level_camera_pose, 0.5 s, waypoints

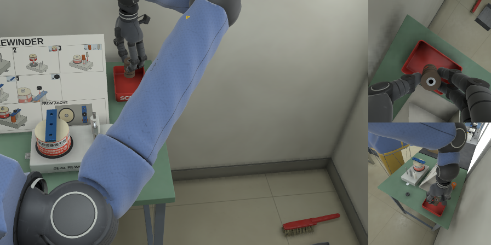R -115 1092 1344, 0 100 -1, 63 -1 -78, 27, tips 0 -26 176, 15 24 178, -15 23 178. Camera 1203, 5 71 70, 100 -7 0
R471773586500600499563499422027t500500500i500500500m500500500

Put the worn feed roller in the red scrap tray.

R471779586500600499563499422012t500514495i500490497m500489497
